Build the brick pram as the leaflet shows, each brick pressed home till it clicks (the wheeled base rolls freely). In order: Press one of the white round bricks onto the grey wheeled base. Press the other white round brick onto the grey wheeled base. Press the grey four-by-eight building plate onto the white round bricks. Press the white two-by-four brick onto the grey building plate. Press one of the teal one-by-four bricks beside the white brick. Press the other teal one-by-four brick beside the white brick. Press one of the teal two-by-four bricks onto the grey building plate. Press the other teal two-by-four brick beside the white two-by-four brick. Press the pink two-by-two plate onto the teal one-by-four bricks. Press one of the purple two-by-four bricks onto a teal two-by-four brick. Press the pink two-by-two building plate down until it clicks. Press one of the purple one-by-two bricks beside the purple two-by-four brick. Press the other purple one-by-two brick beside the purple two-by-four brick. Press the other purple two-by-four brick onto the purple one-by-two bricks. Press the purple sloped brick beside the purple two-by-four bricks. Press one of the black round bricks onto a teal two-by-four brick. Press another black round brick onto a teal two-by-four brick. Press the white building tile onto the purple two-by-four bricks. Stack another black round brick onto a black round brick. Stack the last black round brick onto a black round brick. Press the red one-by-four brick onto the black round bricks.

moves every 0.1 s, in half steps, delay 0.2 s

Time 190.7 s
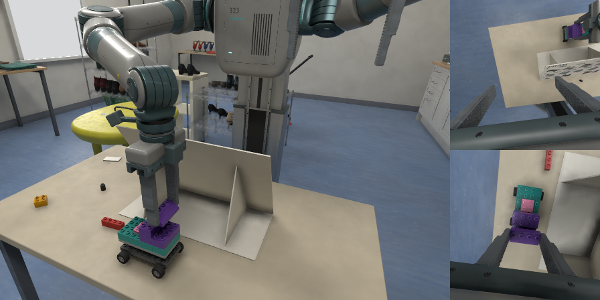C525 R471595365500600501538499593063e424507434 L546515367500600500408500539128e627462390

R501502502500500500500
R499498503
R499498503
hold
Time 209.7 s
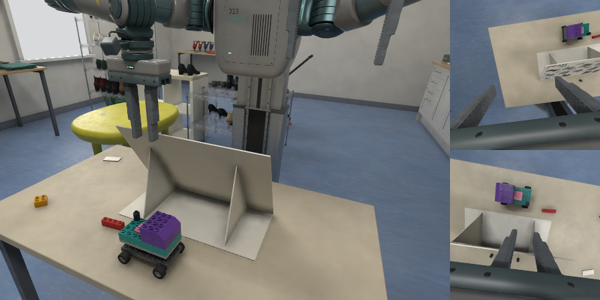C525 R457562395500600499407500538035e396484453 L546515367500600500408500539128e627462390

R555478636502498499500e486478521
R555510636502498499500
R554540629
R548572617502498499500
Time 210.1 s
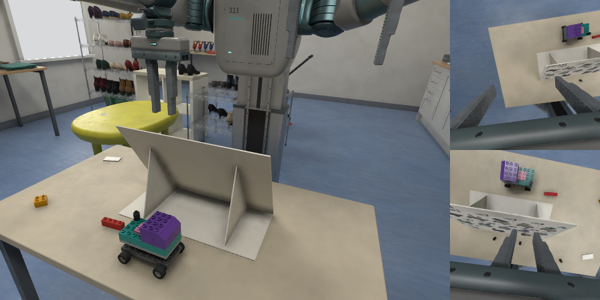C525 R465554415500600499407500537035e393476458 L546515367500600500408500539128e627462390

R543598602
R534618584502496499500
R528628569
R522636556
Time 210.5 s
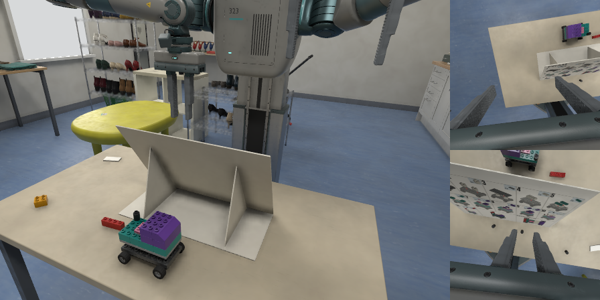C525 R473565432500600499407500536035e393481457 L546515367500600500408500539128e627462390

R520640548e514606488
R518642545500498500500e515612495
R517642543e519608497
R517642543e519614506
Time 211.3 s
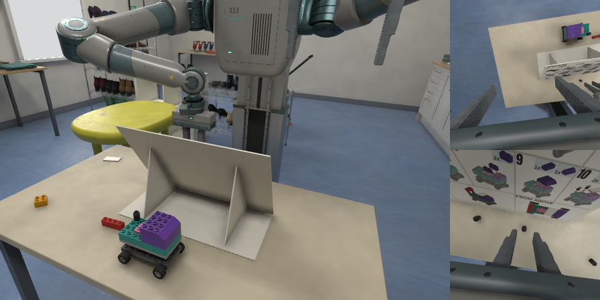C525 R479610447500600500406499534035e398515454 L546515367500600500408500539128e627462390

hold
hold
hold
hold
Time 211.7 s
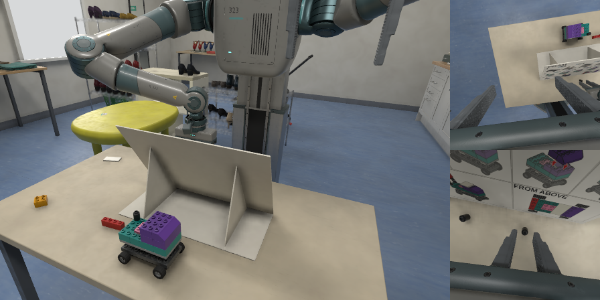C525 R480622449500600500406499533035e400526456 L546515367500600500408500539128e627462390

R499524498499500498500
R500544496
R499548498
R499532498
hold
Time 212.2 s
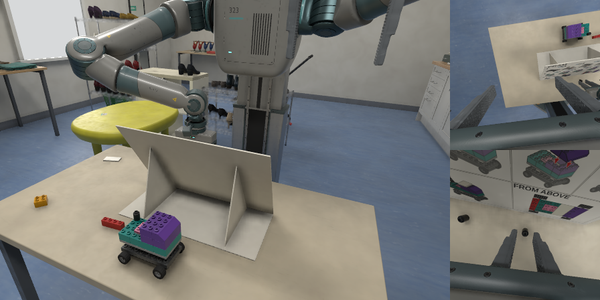C525 R480624449500600500406500533035e401528457 L546515367500600500408500539128e627462390

hold
hold
R499498503500500500465
hold
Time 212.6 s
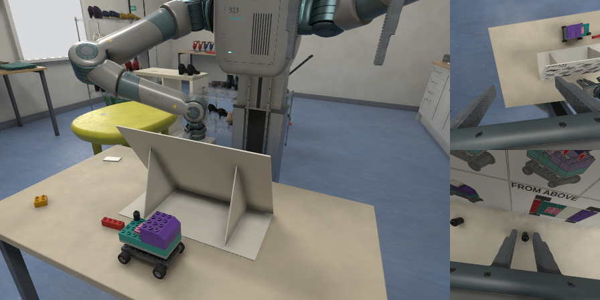C525 R480629449500600500406500533035e401530458 L546515367500600500408500539128e627462390

hold
hold
hold
hold
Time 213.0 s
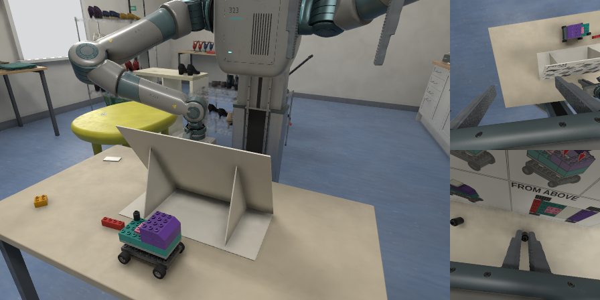C525 R480629449500600500406500533015e401530458 L546515367500600500408500539128e627462390

R498454496498504501500
R495408491500510500500
R491368482500520500500
R487356475500528500500
R485352470500536500500
R482352464500540500500
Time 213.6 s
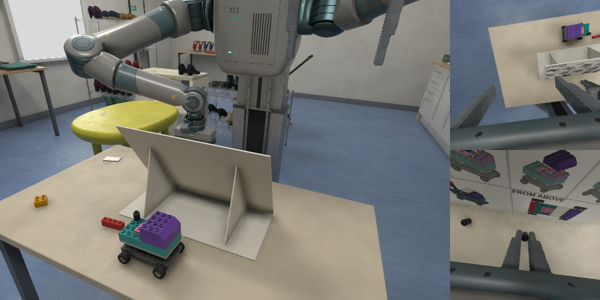C525 R479618447500600500407500537015e399524457 L546515367500600500408500539128e627462390

R481354463500544500500
R482354460500544500500
R482354460502544499500
R481354458502544499500
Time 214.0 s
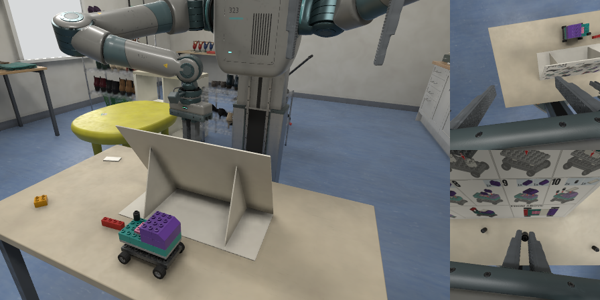C525 R476595442500600499417501556015e395509456 L546515367500600500408500539128e627462390

R479358455502546499500e488396508 Le496504497
R476362447500548500500
R469376430501550502500
R462396412500552500500
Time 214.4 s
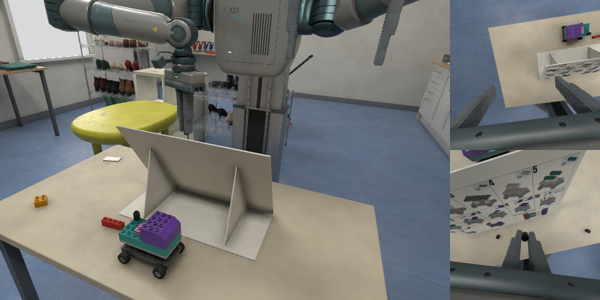C525 R474573435501600500433501574015e392493457 L546515367500600500408500539128e627462390

R452424392500552500500
R445450378500550500500
R442474368498548501500
R440494364498548501500e523500475
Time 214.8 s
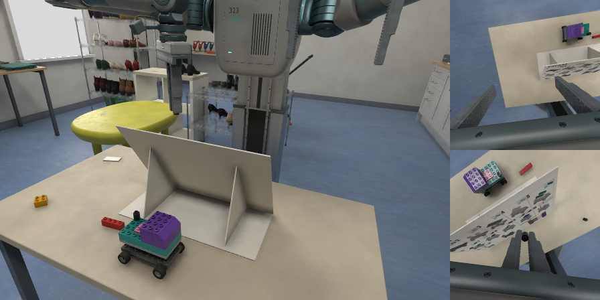C525 R468555422500600500456500590015e392481458 L546515367500600500408500539128e627462390

R442520368498548501500
R443544374498548501500
R448572385496550502500
R454592396496550502500
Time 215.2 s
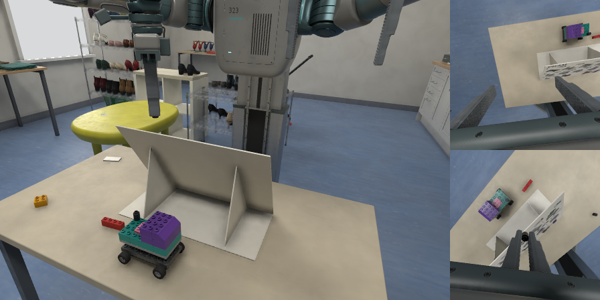C525 R459552400501600501481499598015e394480455 L546515367500600500408500539128e627462390

R458612409497548504500e538568460
R464622420496546502500e541570461
R466630430498544501500
R470634437498544501500
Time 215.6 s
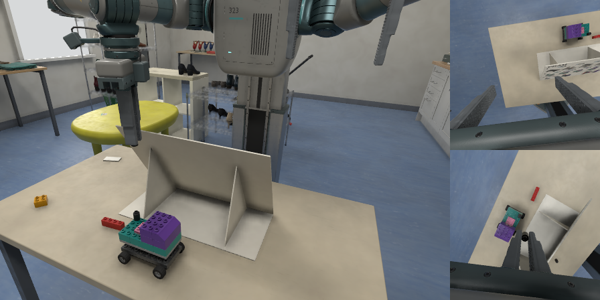C525 R452565382501600501509499600015e400488450 L546515367500600500408500539128e627462390

R476630447498536501500
R481622463497526504500
R490592480496514502500
R496560493
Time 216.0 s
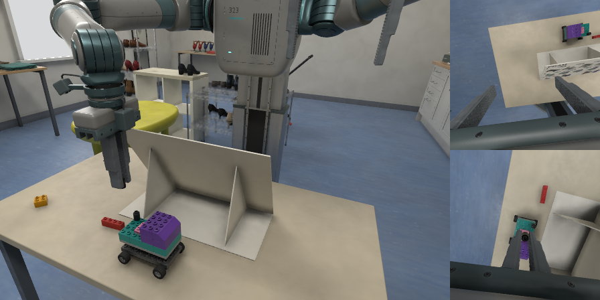C525 R447585371501600501532499595015e406500444 L546515367500600500408500539128e627462390

R500528500498502501500
hold
hold
hold
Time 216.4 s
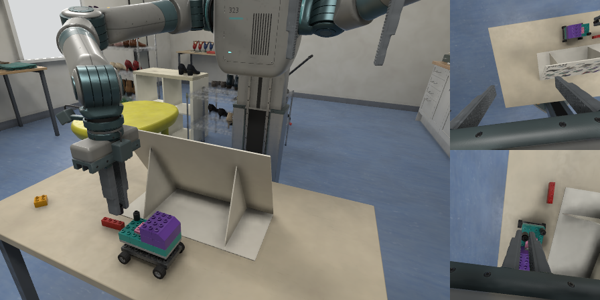C525 R446597368500600500538500592015e409508443 L546515367500600500408500539128e627462390

R499500503
hold
R499508503
R499522503
R499538503499500498500e512520494
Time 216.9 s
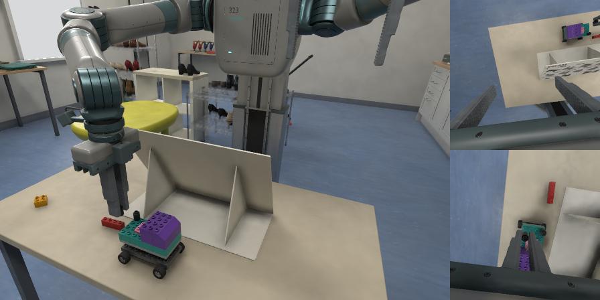C525 R446597368500600500538500592015e410508443 L546515367500600500408500539128e627462390

R499548503
R499548503
R499540503
R499528503
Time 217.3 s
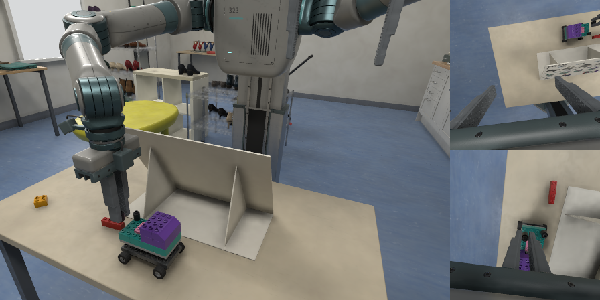C525 R446602368500600500538500592015e411510443 L546515367500600500408500539128e627462390

R499516503
R499510503
R499506503
R499506503
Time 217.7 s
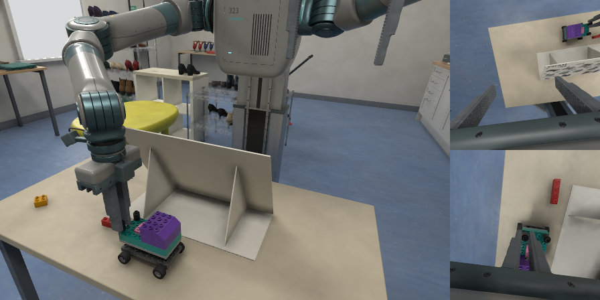C525 R446608368501600500538500592015e412514443 L546515367500600500408500539128e627462390

R499506503
R499506503
hold
hold
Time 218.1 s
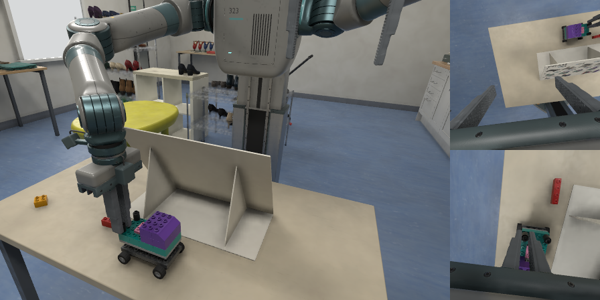C525 R446609368501600500538500592015e412514443 L546515367500600500408500539128e627462390

hold
R499500503
hold
hold
R499502503
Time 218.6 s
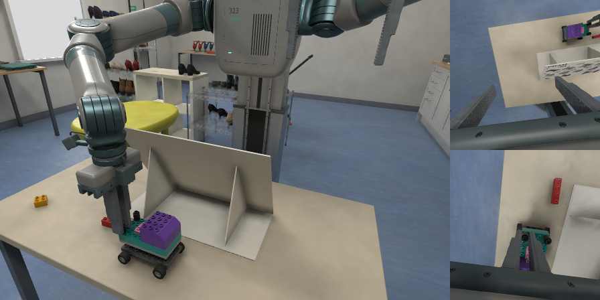C525 R446610368501600500538500592015e412515443 L546515367500600500408500539128e627462390

R499504503
hold
hold
hold
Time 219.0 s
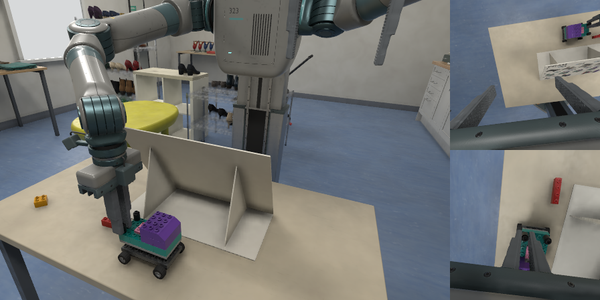C525 R446610368501600500538500592015e412515443 L546515367500600500408500539128e627462390

hold
hold
R499500503
R499498503500500500511
hold
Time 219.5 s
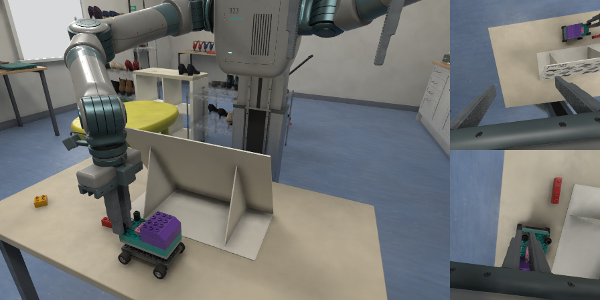C525 R446610368501600500538500592015e413515442 L546515367500600500408500539128e627462390

hold
hold
R499490503
R499460503
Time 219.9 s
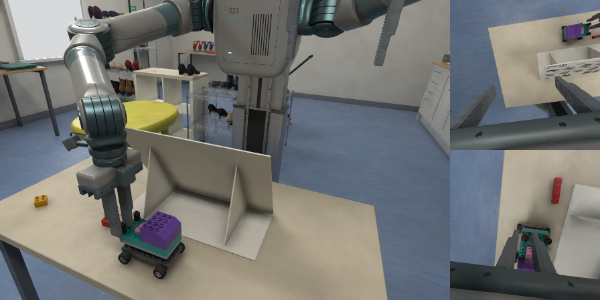C525 R446610368501600500538500592026e413515442 L546515367500600500408500539128e627462390

R496426504
R481396516500506500500
R461390533500512500540e446434530
R432404557500520500540e426440549
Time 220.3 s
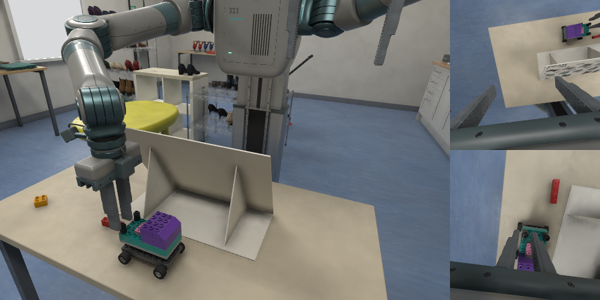C525 R446604368501600499538500592026e411512443 L546515367500600500408500539128e627462390

R410428575500526500540e411452572
R394450587502530499522e409466582
R387462591502534499500e410474593
R386466594502534499500e414478600
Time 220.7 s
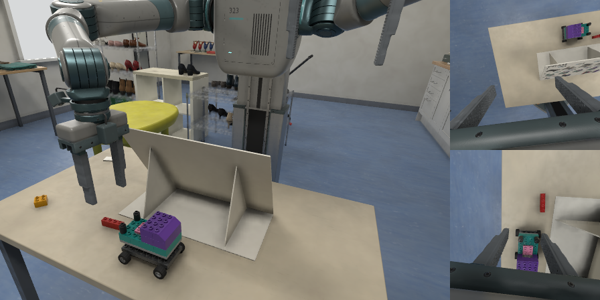C525 R435589376500600499548501588081e400502450 L546515367500600500408500539128e627462390

R388470597502534499500e421482601
R394478605502536499500e425484608
R404488611502536499500
R417504623500538500500
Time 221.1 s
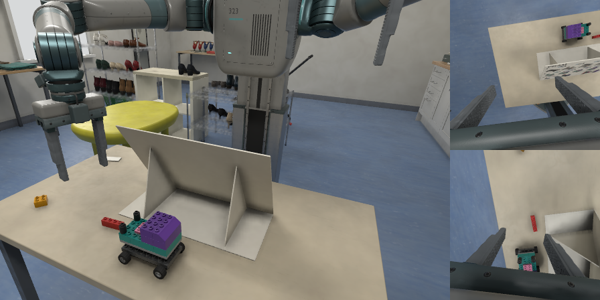C525 R419585389500600499562500579083e385498466 L546515367500600500408500539128e627462390

R431518629500536500500
R445530635503536501500
R458538638502536499500
R467546638502536499500e466512614
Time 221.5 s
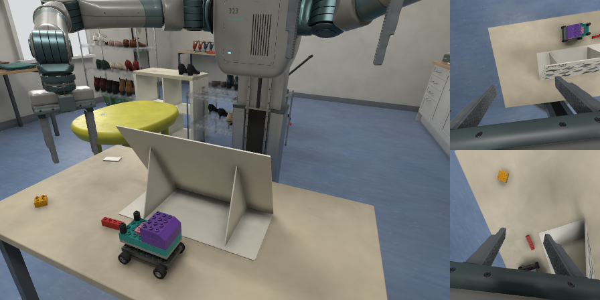C525 R404585409500600499578500563083e374497485 L546515367500600500408500539128e627462390

R474550639502536499500
R478552639500534500500
R481554640500534500500
R481554640500534500500
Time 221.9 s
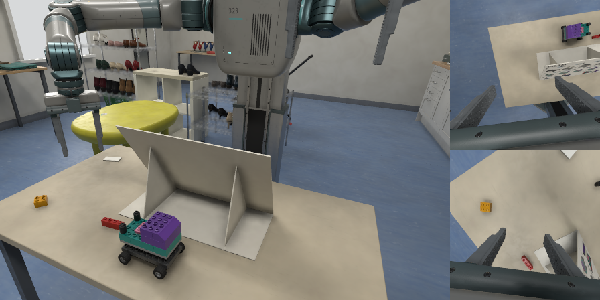C525 R399591428500600499588500548083e367499504 L546515367500600500408500539128e627462390

R481554640502534499500
R481554640502534499500
R481554640502534499500
R482554637500534500500
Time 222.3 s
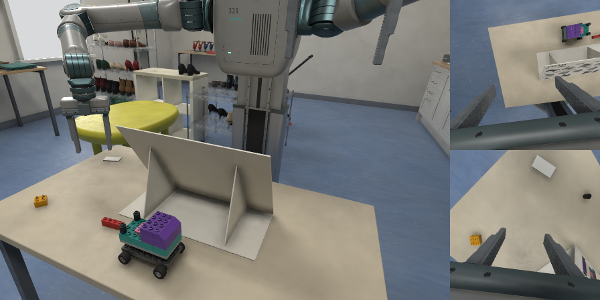C525 R395600450500600499595500531083e365502524 L546515367500600500408500539128e627462390

R482552637501534502500
R480554638501534502500
R481554635500532500500
R485564613500526500500
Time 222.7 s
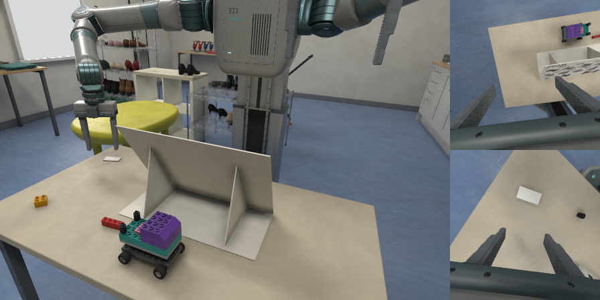C525 R391610474500600499599500510083e366503543 L546515367500600500408500539128e627462389

R491568583500520500500
R496554549
R498532523
hold
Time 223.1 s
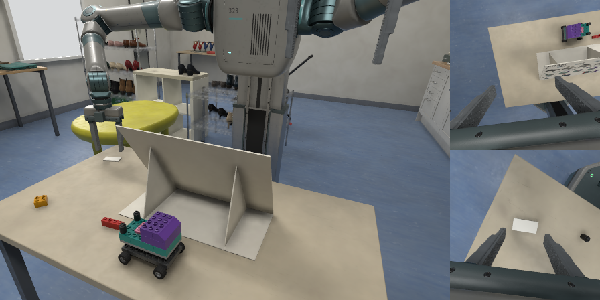C525 R389619490500600499600500497083e368501556 L546515368500600500408500539128e627462389

hold
hold
hold
hold
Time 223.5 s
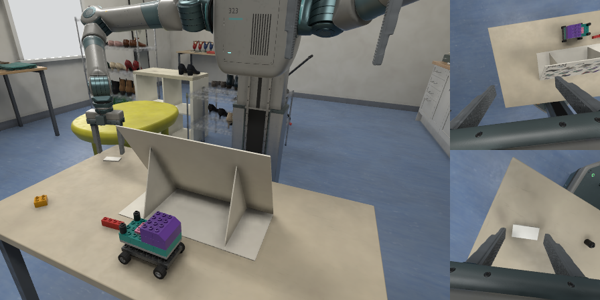C525 R388623493500600500600500495083e368502557 L546515367500600500408500539128e626462389

hold
R503498496
hold
hold
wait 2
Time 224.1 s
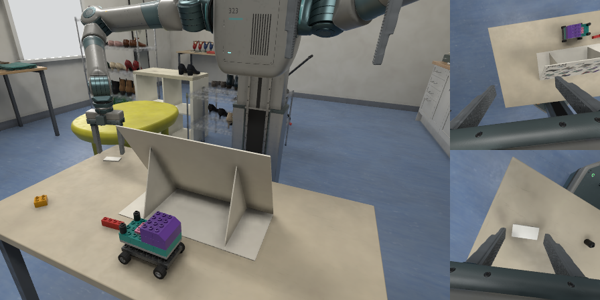C525 R389623493500600500600500495083e368502556 L546515367500600500408500539128e627462389

R504524503
R504546503502500499500e493516468
R504550503e493518463
R500532500e494512471
R500514500
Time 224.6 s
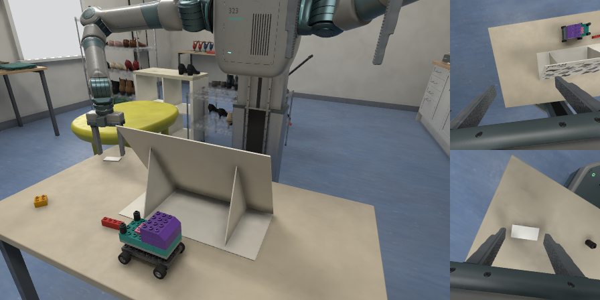C525 R389625493500600500600500495083e368504555 L546515367500600500408500539128e627462389

hold
hold
hold
R503498501500500500464
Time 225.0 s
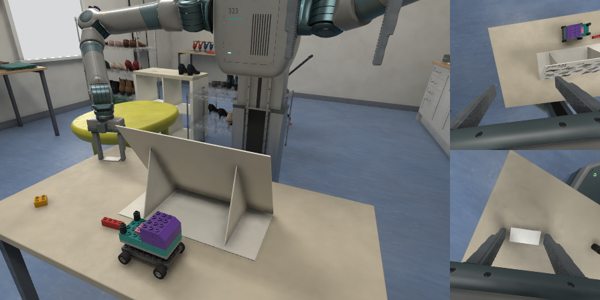C525 R389630493500600500600500495083e367505551 L545515367500600500408500539128e627462389

hold
hold
hold
hold
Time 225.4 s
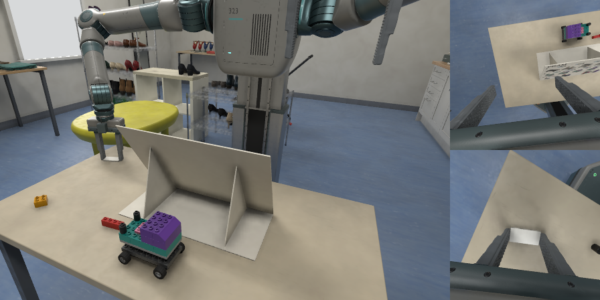C525 R389631493500600500600500495063e367505551 L546515367500600500408500539128e627462389

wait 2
R506458486498498501500
R512420467498492501500
R520400434498484501500
R529408407500476500500
R536424385502472499500
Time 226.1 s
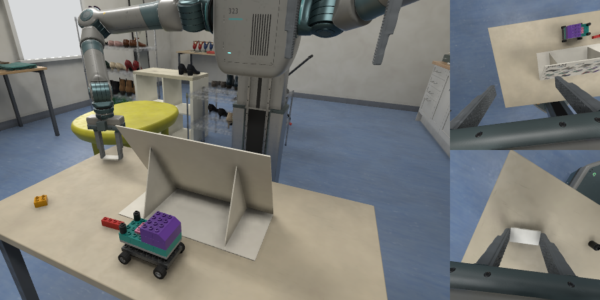C525 R389628492500600500600500495063e368504553 L545515367500600500408500539128e627462389

R539434373502470499500
R540438367500468500500e488502378
R540440367500468500500
R541440369498468501500
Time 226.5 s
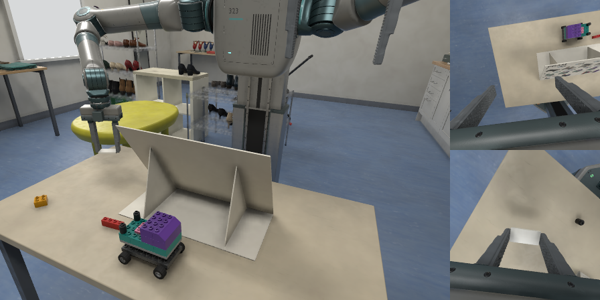C525 R394613475500600500600500509063e366503543 L546515367500600500408500539128e626462389

R541440369498468501500
R541440369498468501500
R540440367498468501500
R541442369500468500500e522482366
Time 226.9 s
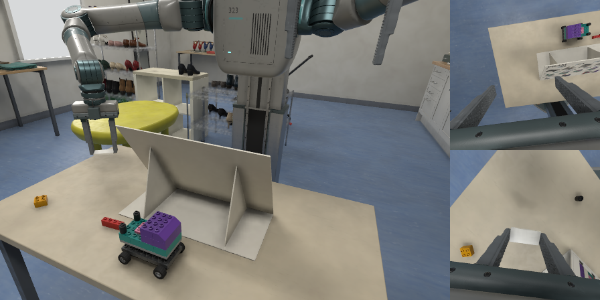C525 R400604454500600500596500527063e365503524 L546515367500600500408500539128e627462389

R541440369500468500500
R539440370500468500500
R539440370498468501500
R544444370498468501500
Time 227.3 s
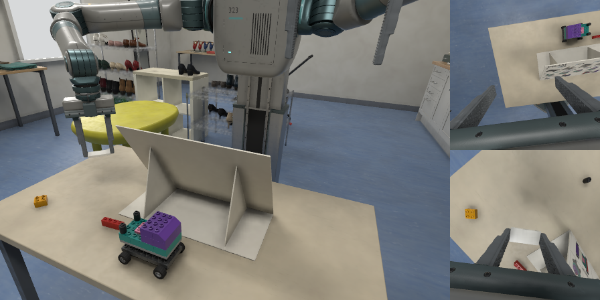C525 R407595433500600500590500543063e368501504 L546515367500600500408500539128e627462389

R551450371498468501500
R565460375498468501500e561486373
R578474380498466501500e567490376
R593488388498466501500e575498379
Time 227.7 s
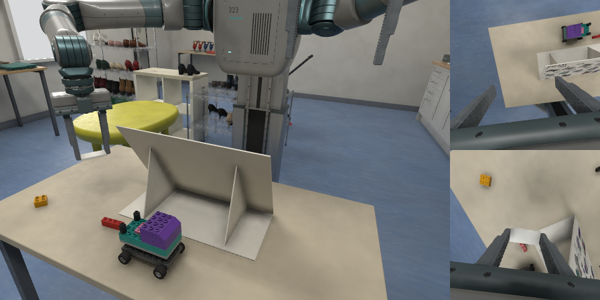C525 R413586412500600500581500559063e374498485 L546515367500600500408500539128e627462389

R604500396498466501500e583510381
R613512405498466501500e589518388
R617522412498466501500e595520391
R619526417497466499500
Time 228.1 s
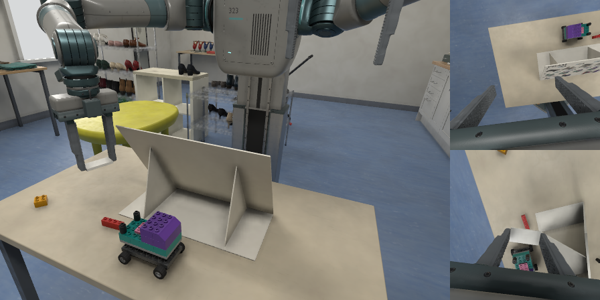C525 R427583393500600500569500573063e385497466 L546515367500600500408500539128e627462390

R621528421499468498500
R622528422499468498500
R619532426500470500500
R600544436498474501500
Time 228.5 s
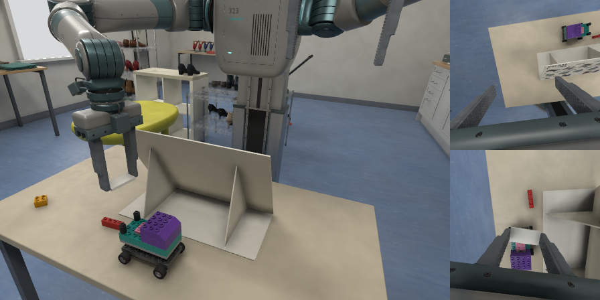C525 R443586381500600500556500583063e400500449 L546515367500600500408500539128e627462390

R577556452498480501500e589540450
R545552473e556534474
R520538487497494499500e533526485
Re513514495
